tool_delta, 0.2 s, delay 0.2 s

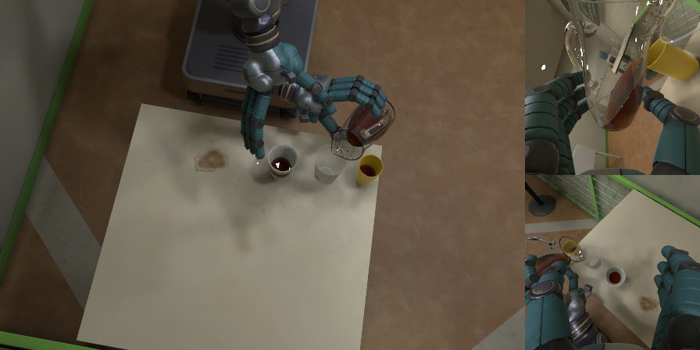R 135 1386 638, 33 74 -58, -87 0 -50, 202, tips 0 -119 232, 37 116 235, 0 116 235, -37 116 235. L 384 1547 736, 91 -2 -40, -15 91 -39, 110, tips 0 73 232, 37 -60 235, 0 -65 234, -37 -62 234. Camera 1701, 4 94 34, 100 -4 0

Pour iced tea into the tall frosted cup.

R500500499t500500500i500500500m500500500r500500500 L502498499500500499485t500463495i500516498m500516499r500517498
